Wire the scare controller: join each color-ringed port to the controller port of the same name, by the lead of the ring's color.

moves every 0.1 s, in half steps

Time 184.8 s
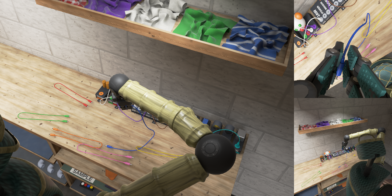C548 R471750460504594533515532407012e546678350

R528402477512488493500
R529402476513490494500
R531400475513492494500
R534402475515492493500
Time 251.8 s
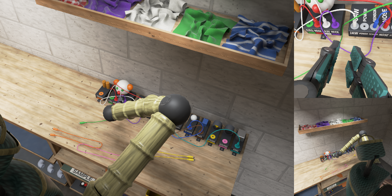C548 R454816501511578561581529448023e518691408

R395496514463520515500
R395502511463522512500
R398504512465526511500
R398508512466528512500
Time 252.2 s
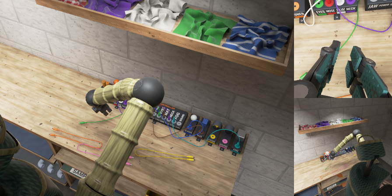C548 R432816504512593536568519429023e495686422

R396512513469530513500
R398516514473530512500
R399520513475532510500
R401526515478536511500
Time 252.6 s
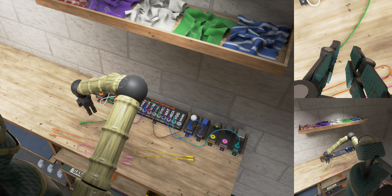C548 R406820507509599510544505411023e476700437

R405532516483540511500
R419538515489540512500
R441542510493538511500
R465538505499530508500
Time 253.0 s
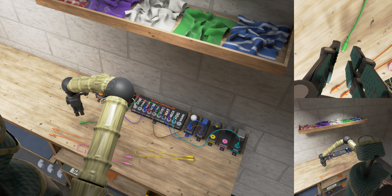C548 R391827510503600500519499402023e468708442

R484526503502520506500
R494512502501510504500
hold
hold
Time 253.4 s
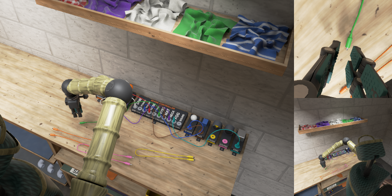C548 R389831510500600500510500400023e467711443

hold
hold
hold
R502502499
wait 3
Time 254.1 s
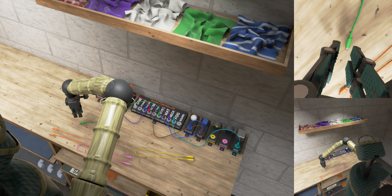C548 R389831510500600500510500401023e467711443

R506508498
R515520496
R525540492502496499500
R534556490502494499500
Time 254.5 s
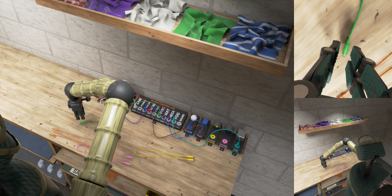C548 R393837509500600500512500401023e468713443

R531566490500494500500
R519564492
R509550495
R502530499
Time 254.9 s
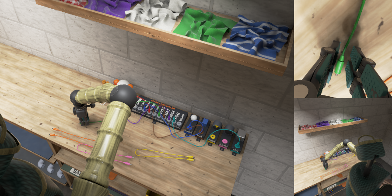C548 R397850508500600500514500401023e471720444

R499514498
hold
hold
R497506500500500500478
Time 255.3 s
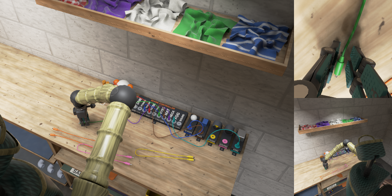C548 R397850508500600500514500401022e470721444

hold
hold
hold
hold
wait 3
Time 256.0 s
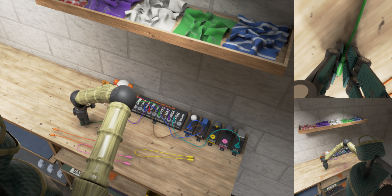C548 R397850507500600500514500401012e471721444

R498494501
R500480503502500499500
R501456502503492497500
R500436500506484498500
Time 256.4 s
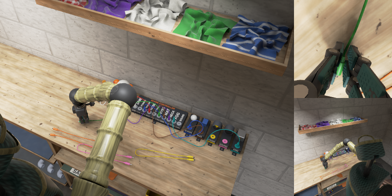C548 R397842508501600503520503402012e472714443

R504426505512472495500
R510430510516460494500
R513434515521456493500
R517438520522458492500
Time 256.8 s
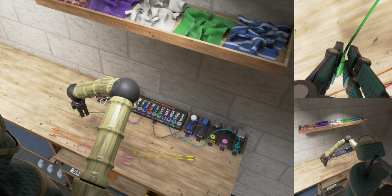C548 R400827511503598518549515414012e475702438

R522444523525458492500
R524448526528458493500
R528452531529460491500
R531456534531462490500
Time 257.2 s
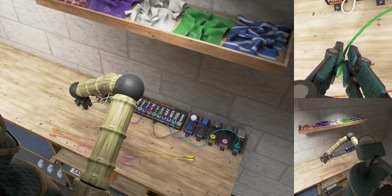C548 R405818517500593537571526435012e479694433

R533462537531464490500
R536464540534466488500
R540468542537470488500
R541472544538474487500
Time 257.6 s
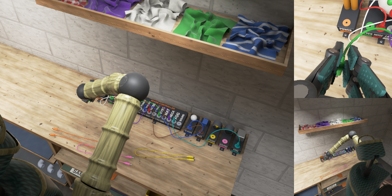C548 R413810526496580559587532462012e484688429

R542480548541478484500
R545484551544482482500
R545490551545490479500
R545494548545498479500
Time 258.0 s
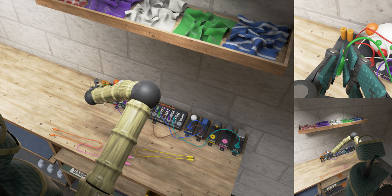C548 R423807537498558581595527483012e495697428

R542502548545508479500
R538508546545514476500
R533512540541520474500
R528516534537526472500e449560542
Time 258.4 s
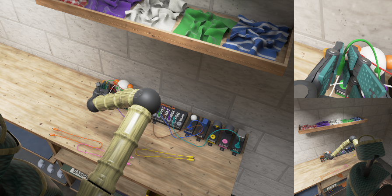C548 R431809547515530594597515479012e495713433

R524520529534530472500e432558546
R519526526531530472500e424568547
R515542521526528476500e428576541
R511558514521526478500
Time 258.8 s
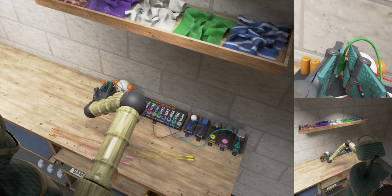C548 R436816552538505593593503462012e481727442

R505566506513516487500
R500566500506508495500
R499548493
R497528487
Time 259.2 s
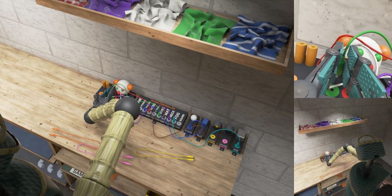C548 R436828552543499590590501457012e474741445

R497510490
hold
R500500500
hold
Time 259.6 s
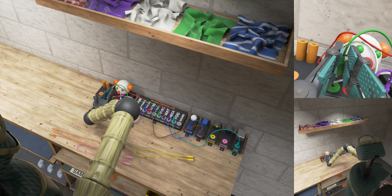C548 R435829551543499590590501457012e474741445

R501500502
R504506507
R509512514
R510522515
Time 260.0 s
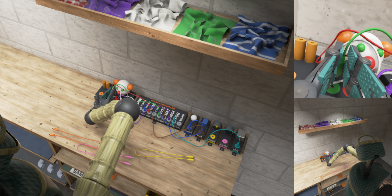C548 R437830553543499590590501457012e473743445

R508526509
R499518493
R489506478e496492501
R484500472e501488502
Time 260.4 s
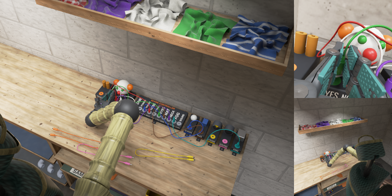C548 R435834550543499590590501457012e473745445

R482500468e501492502
R481500464500500500500
R474500459
R473496458
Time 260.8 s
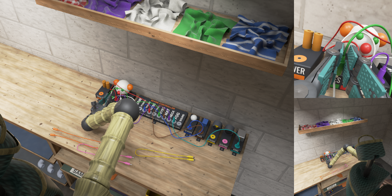C548 R431834543542500591591500458012e473744445

R475488461
R488464482
R502442506
R515448531
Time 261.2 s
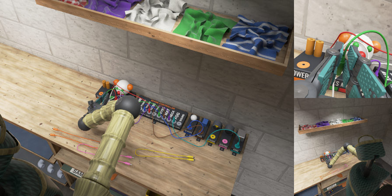C548 R430825540543500591591500458012e474738445

R525470549e500484500
R527500558e494506502
R524518551e493522504
R513526525
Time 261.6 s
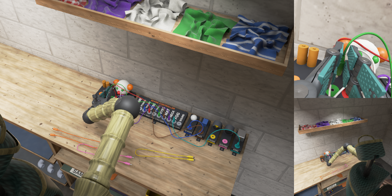C548 R435826552543499590590501457012e474738445

R504522505
R499514496
hold
hold
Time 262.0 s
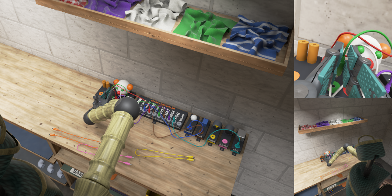C548 R435828551543499590590501457012e473741445

hold
R498508501
R498518501
R499528498
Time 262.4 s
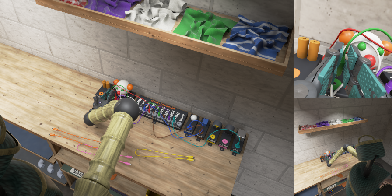C548 R435831552543500590590501457012e473743445

R499530498
R499524498
R500518500
hold
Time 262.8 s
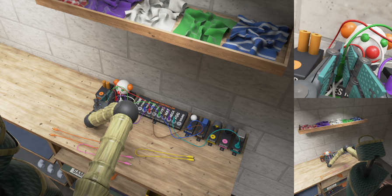C548 R435835551543499590590501457012e472747446

hold
hold
hold
R498514501
R498522501
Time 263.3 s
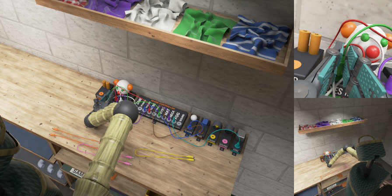C548 R435835551543499590590501457012e472748446

R500526503
R501528502
R501524502
hold
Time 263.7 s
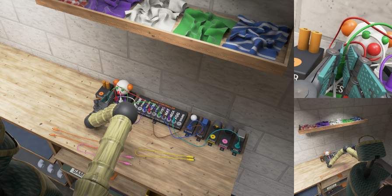C548 R435837551543497590590500457012e471750446

hold
R501516502
R500510500
R500502500
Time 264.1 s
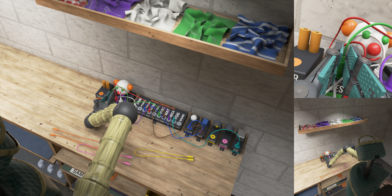C548 R435836551543498590590500457012e471749446

R500496500
hold
R500496500
hold
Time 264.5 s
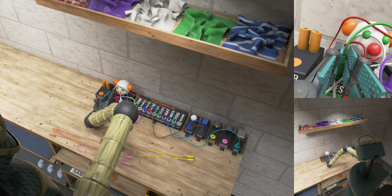C548 R435836552543500590590501457012e472748446

hold
R500496500500500500510
hold
hold
hold
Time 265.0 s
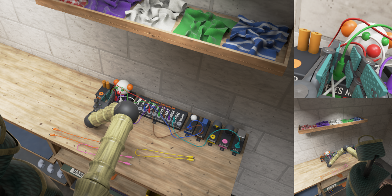C548 R435836552543500590590501457022e472748446

R495502494
R492498484e494490502
R485492469500498503500
R475484454496494508500
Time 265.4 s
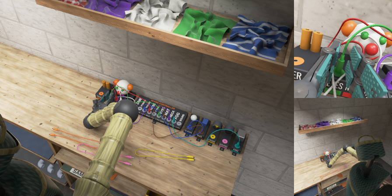C548 R433835548542500591591501458022e472745446

R471476449488488517500
R470464457482480528500
R465458464477478535500
R458460465470478535500
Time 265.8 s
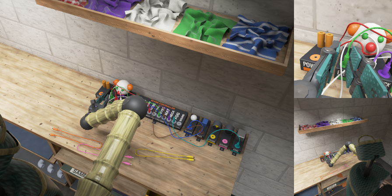C548 R425827537526522594594516470022e487729439

R452464464464480532500e556426467
R448468465462482529500e537428472
R442474465458486527500
R438478463452490524500
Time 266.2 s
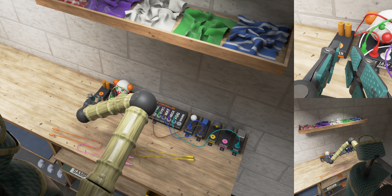C548 R415822530510549587593527474022e492718436

R437482464451496519503
R435484465450500515500
R434488467448504512500e457452504
R434490467448508509500e466486510
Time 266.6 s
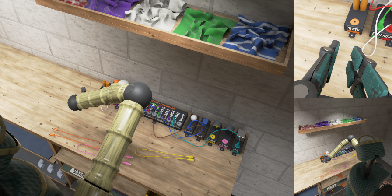C548 R401818522502577563590527464025e486706435

R436494467450512508500e464504516
R436496467450514505500e449510524
R433498469450518502500
R432502468453524500500
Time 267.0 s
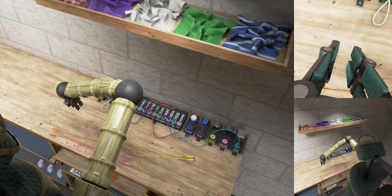C548 R386817514505596526583511445025e472709441

R432504468455528499500
R435506468458532496500
R436508470462536495500
R436510470469540494500
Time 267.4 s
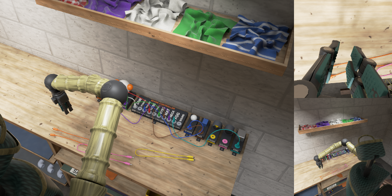C548 R373818507510599497568491428025e459716446

R440512472476544493500
R444514476483546496500
R449518480491548495500
R456518482498550494500
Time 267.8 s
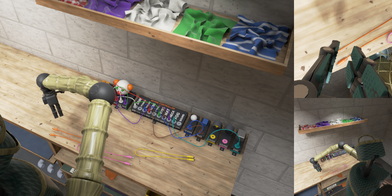C548 R361822502511597480539477411025e446721449

R460518483505550496500
R466520487510550500500
R474520490517548502500
R479522494520546502500
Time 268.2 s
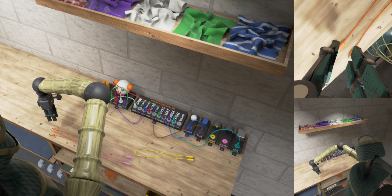C548 R353826499505599484502484401025e442720448

R485520497521544503500e492464494
R490518498519538505500e491460492
R493512498517528504500
R496508498511518501500
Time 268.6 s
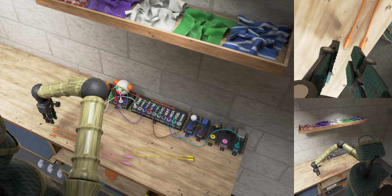C548 R351830498500600497474497403025e441713447

R500504500506510501500
hold
hold
hold
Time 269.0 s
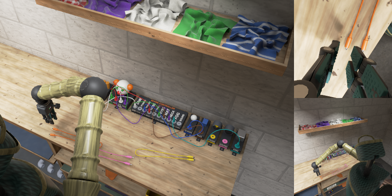C548 R351831498500600500470500405025e440711447

R505508496
R511520491e500498500
R522538482e490488498
R528554477500502500500e481480495
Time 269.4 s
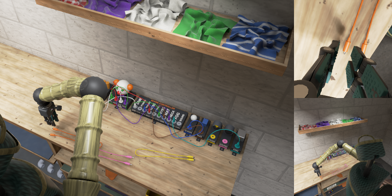C548 R353836496500600500470500405025e440710447

R525562480e477492498
R517562486e476508502
R506550492
R503530497
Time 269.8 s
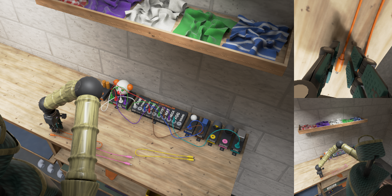C548 R357849493500600500469500405025e435711447

R502512499
hold
hold
R500502500502500499476
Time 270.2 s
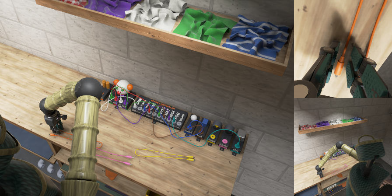C548 R357850493500600500469500405025e435712447

hold
hold
hold
hold
hold
